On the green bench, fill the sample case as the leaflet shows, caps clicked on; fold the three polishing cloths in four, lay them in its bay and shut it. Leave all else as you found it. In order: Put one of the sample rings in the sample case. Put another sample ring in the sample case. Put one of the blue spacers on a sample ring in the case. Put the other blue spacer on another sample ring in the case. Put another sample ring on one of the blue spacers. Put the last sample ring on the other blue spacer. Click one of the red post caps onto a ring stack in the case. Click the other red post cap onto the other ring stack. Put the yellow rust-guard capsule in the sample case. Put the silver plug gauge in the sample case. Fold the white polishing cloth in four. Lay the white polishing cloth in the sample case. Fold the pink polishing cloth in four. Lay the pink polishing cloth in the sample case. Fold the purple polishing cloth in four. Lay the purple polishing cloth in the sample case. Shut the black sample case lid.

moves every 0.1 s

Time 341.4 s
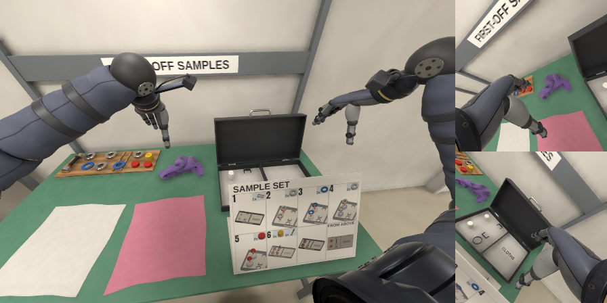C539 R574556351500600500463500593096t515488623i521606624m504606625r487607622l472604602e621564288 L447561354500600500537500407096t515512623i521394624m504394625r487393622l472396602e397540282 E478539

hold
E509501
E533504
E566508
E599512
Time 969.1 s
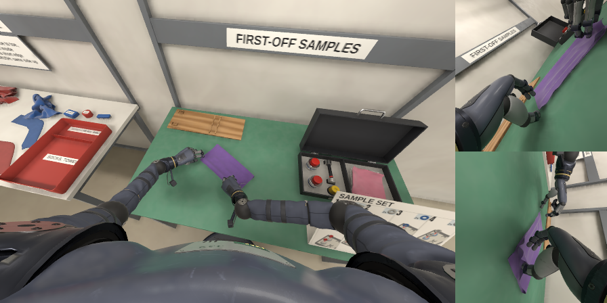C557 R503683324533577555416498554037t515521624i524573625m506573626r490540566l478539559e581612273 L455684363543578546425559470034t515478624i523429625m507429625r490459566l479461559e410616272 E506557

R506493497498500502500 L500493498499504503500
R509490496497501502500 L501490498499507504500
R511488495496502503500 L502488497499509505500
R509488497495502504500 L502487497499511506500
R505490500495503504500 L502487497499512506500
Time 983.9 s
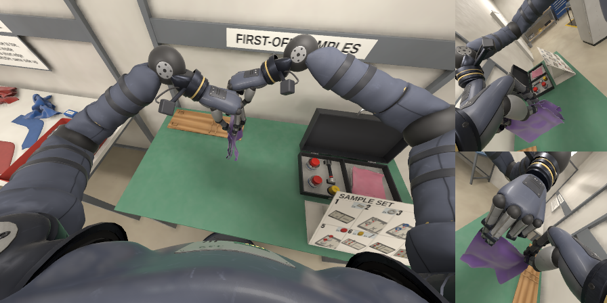C557 R501581351479598504404479517000t515538625i523548625m506548625r490543556l478542551e599553303 L499581327521598498403521511000t513464625i525450625m508449626r490457556l478458551e399574310 E506557

hold
Lm497517491
Li493511495
hold
Lm498517490
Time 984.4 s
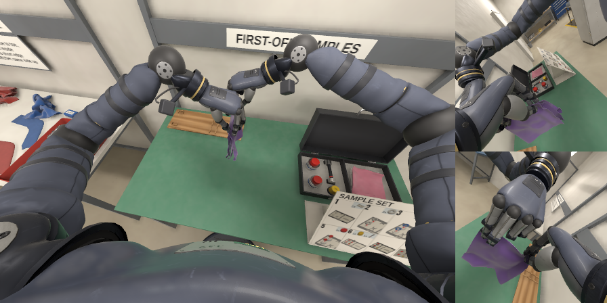C557 R501581351479598504404479517000t515538625i523548625m506548625r490543556l478542551e599553303 L499581327521598498403521511000t512465625i523450626m506449627r490457556l478458551e399575310 E506557

Li496515493
hold
hold
Lt506467486i494511495
hold
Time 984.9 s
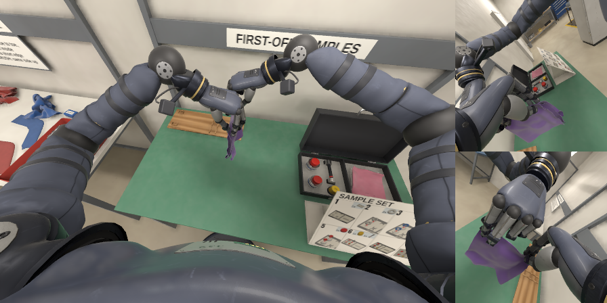C557 R501581351479598504404479517000t515538625i523548625m506548625r490543556l478542551e599553303 L499581327521598498403521511000t512465625i527452625m506449627r490457556l478458551e399575310 E506557

hold
Lt506466486i493511495m498517490
hold
hold
Li496515493
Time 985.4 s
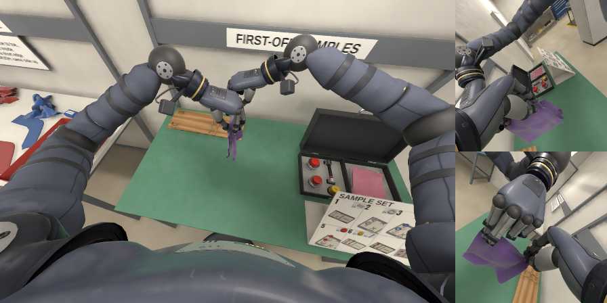C557 R501581351479598504404479517000t515538625i523548625m506548625r490543556l478542551e599553303 L499581327521598498403521511000t512464625i522449626m507449627r490457556l478458551e399574310 E506557

Li497516493
hold
Lt506467485
Lt506466485m497518490
hold
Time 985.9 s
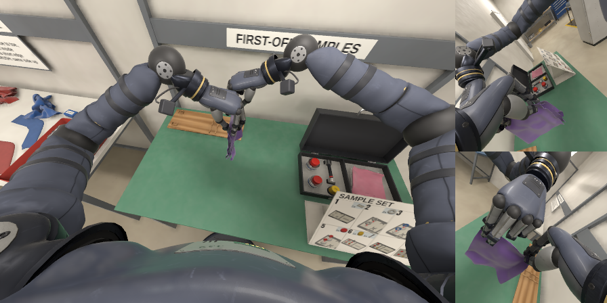C557 R501581351479598504404479517000t515538625i523548625m506548625r490543556l478542551e599553303 L499581327521598498403521511000t513465625i526452625m507449627r490457556l478458551e399575310 E506557

Lm497518490
hold
hold
hold
hold
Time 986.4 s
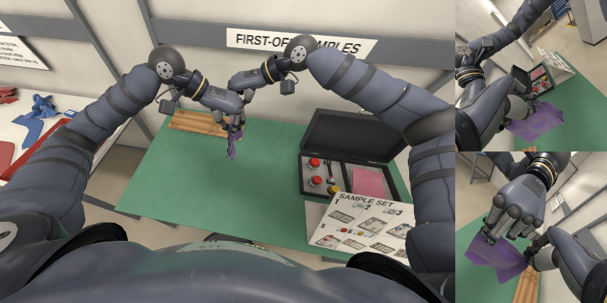C557 R501581351479598504404479517000t515538625i523548625m506548625r490543556l478542551e599553303 L499581327521598498403521511000t513465625i526452625m507449627r490457556l478458551e399575310 E506557

hold
hold
hold
hold
hold
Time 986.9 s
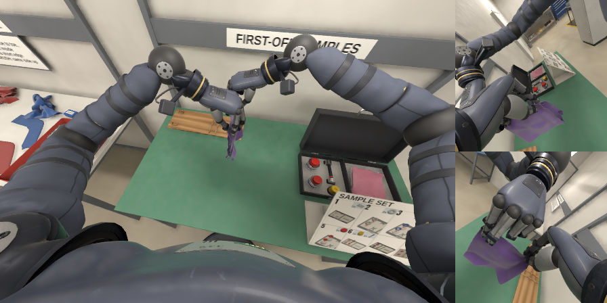C557 R501581351479598504404479517000t515538625i523548625m506548625r490543556l478542551e599553303 L499581327521598498403521511000t513465625i526452625m507449627r490457556l478458551e399575310 E506557

hold
hold
hold
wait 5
B500500498
B500500493
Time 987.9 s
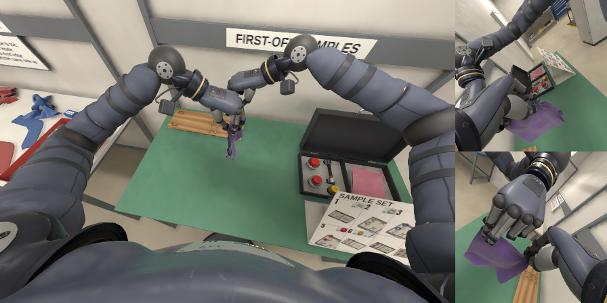C557 R501581351480598504404479517000t515538625i523548625m506548625r490543556l478542551e599553303 L499581327521598498403522511000t513465625i526452625m507449627r490457556l478458551e399575310 E506557

B500500487
B500500480
B500500473
R502500499 L502500499 B500500466
B500500460
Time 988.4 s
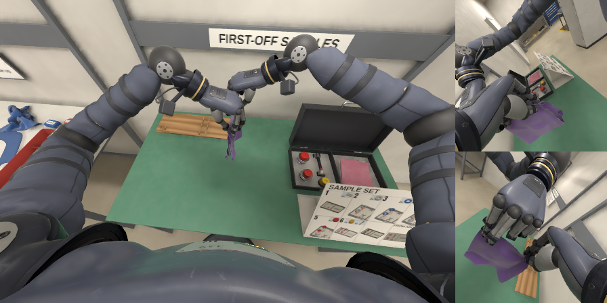C557 R501581351480598504404479517000t515538625i523548625m506548625r490543556l478542551e598553304 L499581327521598498403522511000t513465625i526452625m507449627r490457556l478458551e398575309 E506557

B500500455
B500500450
B500500444
R501499500 L501500500 B500500439
B499500435
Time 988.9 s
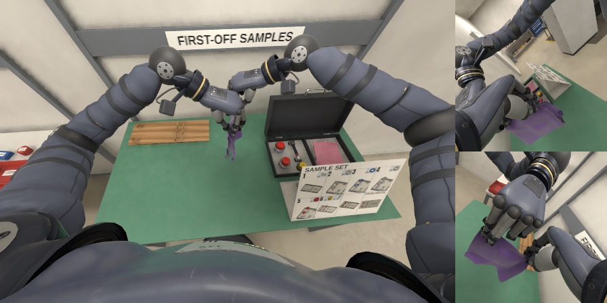C557 R501581351480598504404479517000t515537625i523548625m506548625r490543556l478542551e597553305 L500581327521598498403522511000t513465625i526452625m507449627r490457556l478458551e397575308 E506557

B499500431
R501500499 B500500426
B500500423
B499500421
B499500419
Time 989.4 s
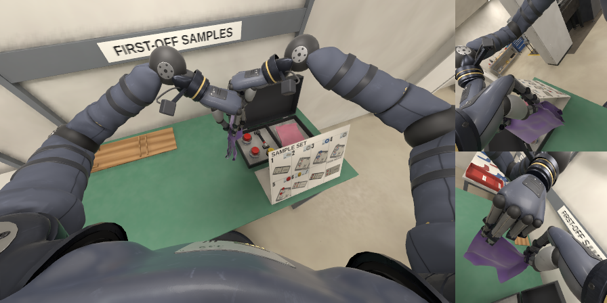C557 R502582351479598504404479517000t515537625i523548625m506548625r490543556l478542551e596553305 L500581327521598498403521511000t513465625i526452625m507449627r490457556l478458551e397575307 E506557

L500499499 B500500417
B500500416
B499500415
B499500415
B500500415
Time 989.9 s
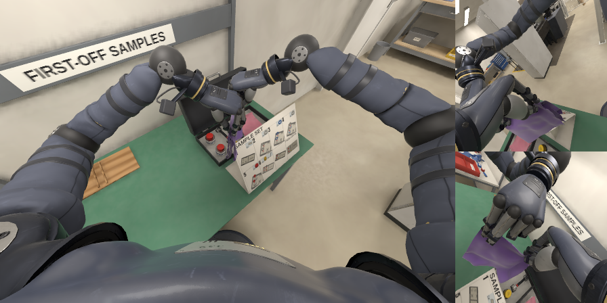C557 R501581351479598504404479517000t515538625i523548625m506548625r490543556l478542551e596553306 L500581327521598498403521511000t513464625i526452625m507449627r490457556l478458551e396574307 E506557

B500500416
B499500417
L500500499 B499500419
B500499422
B500499425
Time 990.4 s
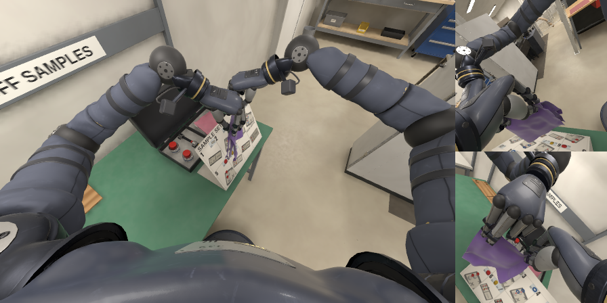C557 R501581351479598504404479517000t515538625i523548625m506548625r490543556l478542551e596553305 L500581327521598498403521511000t514464625i526452625m507450627r490457556l478458551e397575308 E506557

B499499429
B499499432
B500499436
B500499441
B500499448
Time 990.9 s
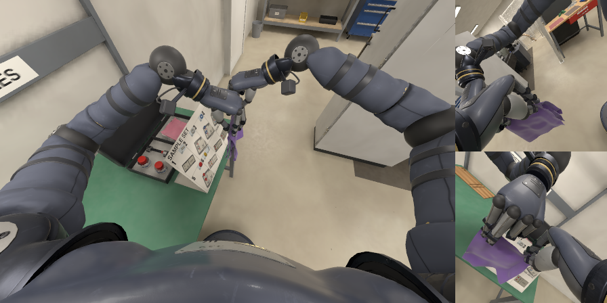C557 R501581351479598504404479517000t516538625i523548625m506548625r490543556l478542551e597553305 L500581327521598498403521511000t514464625i526453625m507450627r490457556l478458551e397575309 E506557

R499500500 B499499453
B499499458
L498499499 B500499463
R499499499 B500499470
B499499477
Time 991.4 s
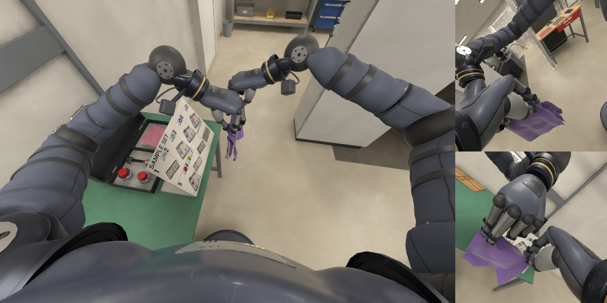C557 R501581351479598504404479517000t516538625i523548625m506548625r490543556l478542551e598553303 L499581327521598498403521511000t514464625i526453625m507450627r490457556l478458551e398574310 E506557

B499499484
R498500500 L498500500 B500499490
hold
B504499499
R499500500 B512499500
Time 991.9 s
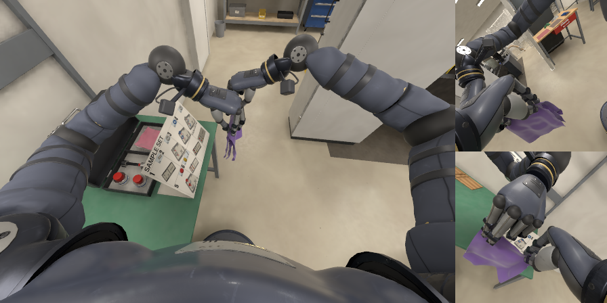C557 R501581351479598504404479517000t516538625i523548625m506548625r490543556l478542551e599553303 L499581327521598498403521511000t514464625i526453625m507450627r490457556l478458551e399575311 E506557

B521499503
B528500508
B536500511
B543500510
B549501509
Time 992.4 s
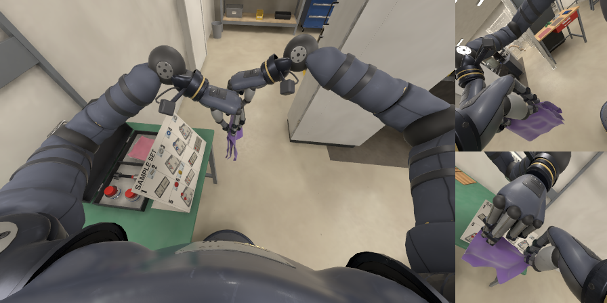C557 R501581351479598504404479517000t516538625i523548625m506548625r490543556l478542551e598553300 L499581327521598498403521511000t514465625i526453625m507450627r490457556l478458551e399575308 E506557

B553501510
B558502508
B562502506
B565502504
B566502503
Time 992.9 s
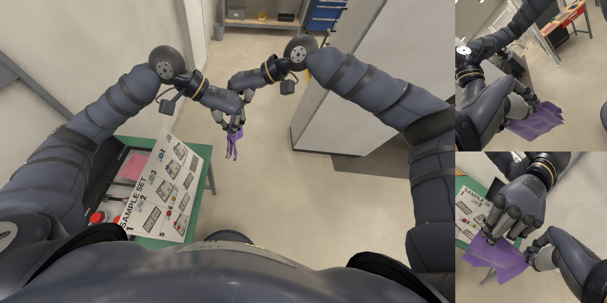C557 R501581351479598504404479517000t516538625i523548625m506548625r490543556l478542551e598553303 L499581327521598498403521511000t514465625i526453625m507450627r490457556l478458551e399575311 E506557

B566502502
B566502501
B564502499
B561501498
B558501497
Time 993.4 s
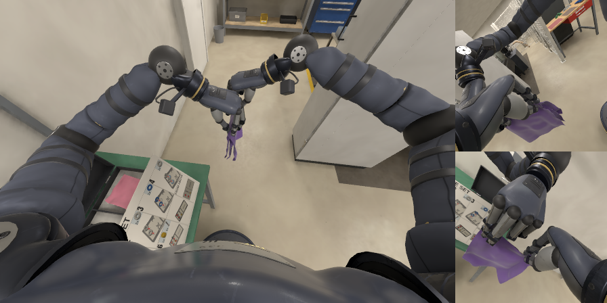C557 R501581351479598504404479517000t516538625i523548625m506548625r490543556l478542551e599553302 L499581327521598498403522511000t514465625i526453625m507450627r490457556l478458551e399574310 E506557

B554501498
B548501498
B541501497
B534501497
B527501497
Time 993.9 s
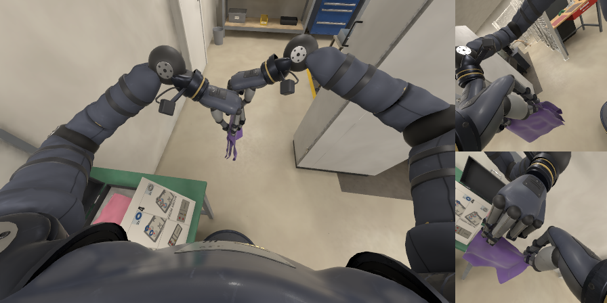C557 R501582350479598503404479517000t516538625i523548625m506548625r490543556l478542551e598553300 L499581327521598498403521511000t514465625i526453625m507450627r490457556l478458551e399574308 E506557

B519501498
B511501498
B504501500
B501501506
B501501514
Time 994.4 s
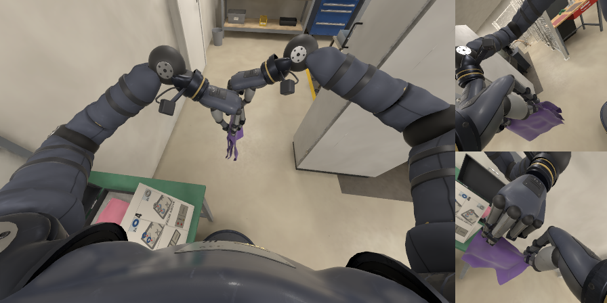C557 R501581351479598504404479517000t516538625i523548625m506548625r490543556l478542551e599553302 L499581327521598498403521511000t514465625i526453625m507450627r490457556l478458551e399575311 E506557

B502501522
B503501528
L498501502 B504501535
B504501540
R499500499500499500500 B505501546
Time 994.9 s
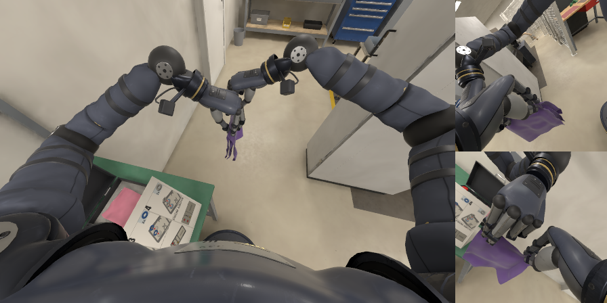C557 R501582351479598504404479517000t516538625i523548625m506548625r490543556l478542551e600553300 L499581327521598498403521511000t514465625i526453625m507450627r490457556l478458551e400574311 E506557

R499499498 L499499498 B506501551
R498499499 B507501557
B507501561
B508502566
B508502570
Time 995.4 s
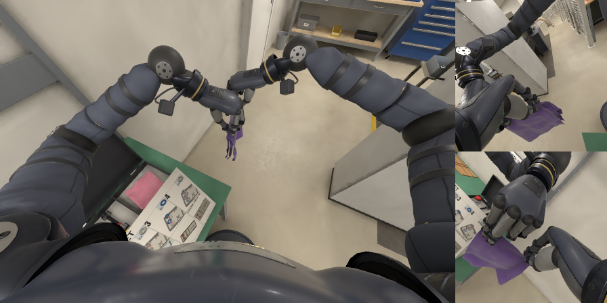C557 R500581351479598503404479516000t515538625i523548625m506548625r490543556l478542551e600553299 L499581327521598498403521511000t513464625i526453625m507450627r490457556l478458551e401575312 E506557

B508502573
B509502576
B509502580
R499500500 B509502581
L499500500 B509502582
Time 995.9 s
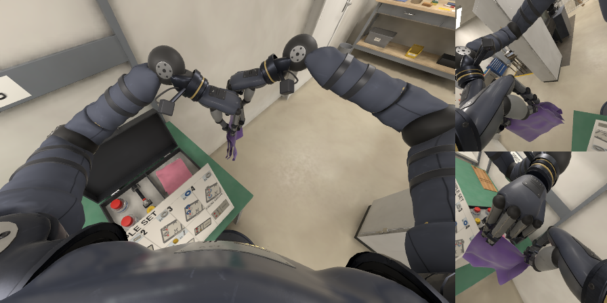C557 R500581351479598503404479517000t515538625i523548625m506548625r490543556l478542551e600553299 L499581327521598498403521511000t513464625i526453625m507450627r490457556l478458551e401575312 E506557

B510502583
B510502583
B509502582
B508502581
B508502580
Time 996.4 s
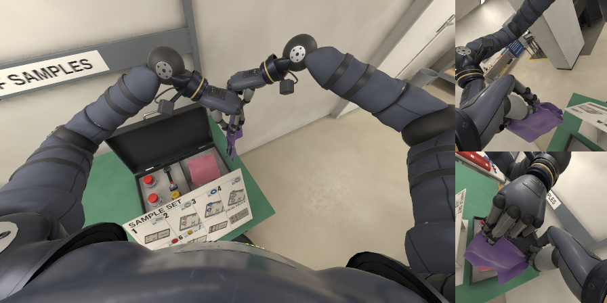C557 R500581351479598503404479517000t515538625i523548625m506548625r490543556l478542551e600553299 L499581327521598498403522511000t513464625i526453625m507450627r490457556l478458551e401575312 E506557

B508502578
B508502574
B508502571
Lt506466485 B507502567
B506502562
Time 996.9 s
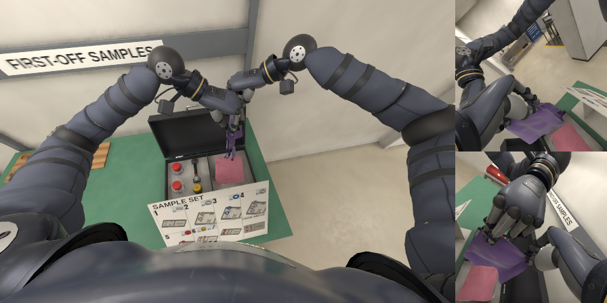C557 R500581351479598503404479517000t515538625i523548625m506548625r490543556l478542551e598553303 L499581327521598498403522511000t512464625i526453625m507449627r490457556l478458551e399575310 E506557

B506502558
L501499498 B505502554
B504502547
R501500500 B503503541
B503503536
